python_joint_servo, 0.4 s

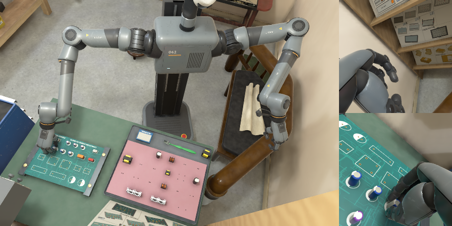R joints -39 83 8 95 67 -26 28, 408 -662 41, 2 0 -100, 93 -37 2, 9, tips 16 32 124, 24 57 125, 6 58 125, -14 43 56. L joints -9 111 -9 130 53 -45 76, 511 379 183, 1 0 -100, -97 -26 -1, 11, tips 17 -28 107, 26 -65 109, 6 -44 75, -13 -40 66. Torso joints 656. Base. Camera 863 -225 1164, -48 13 -87, 11 99 8
right.servo_j([-0.678, 1.453, 0.143, 1.655, 1.166, -0.446, 0.481])
right.gripper.move(0.009)
right.move_thumb(0.016, 0.032, 0.124)
right.move_index(0.024, 0.057, 0.125)
right.move_middle(0.006, 0.058, 0.125)
right.move_ring(-0.014, 0.043, 0.056)
left.servo_j([-0.156, 1.932, -0.166, 2.269, 0.931, -0.787, 1.334])
left.gripper.move(0.011)
left.move_thumb(0.017, -0.028, 0.107)
left.move_index(0.026, -0.065, 0.109)
left.move_middle(0.006, -0.044, 0.075)
left.move_ring(-0.013, -0.040, 0.066)
torso.move(0.656)
base.move(0.000, 0.000, 0.000)

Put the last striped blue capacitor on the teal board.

right.servo_j([-0.703, 1.458, 0.172, 1.666, 1.173, -0.452, 0.482])
right.gripper.move(0.025)
right.move_thumb(0.016, 0.023, 0.124)
right.move_index(0.026, 0.069, 0.125)
right.move_middle(0.006, 0.068, 0.125)
right.move_ring(-0.014, 0.041, 0.060)
left.servo_j([-0.160, 1.951, -0.169, 2.269, 0.932, -0.771, 1.346])
left.move_thumb(0.017, -0.028, 0.108)
left.move_index(0.026, -0.066, 0.109)
